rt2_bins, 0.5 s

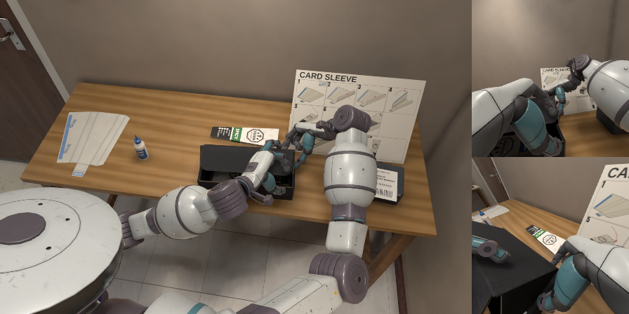R 810 -198 85, -51 27 -82, 72 66 -22, 48, tips 24 11 153, 21 105 154, 9 54 93. L 670 -204 168, 45 -45 -77, -89 -29 -35, 81, tips 19 -10 153, 34 -73 149, 7 -151 148. Base. Camera 73 -336 1082, 53 25 -81, 39 -92 -3

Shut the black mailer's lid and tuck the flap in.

0 128 128 128 128 128 128 154 128 128 129 128 128 128 128 128 128 140 132 89 128 126 127 79 128 128 128 128 128 128 128 128 128 128 128 128
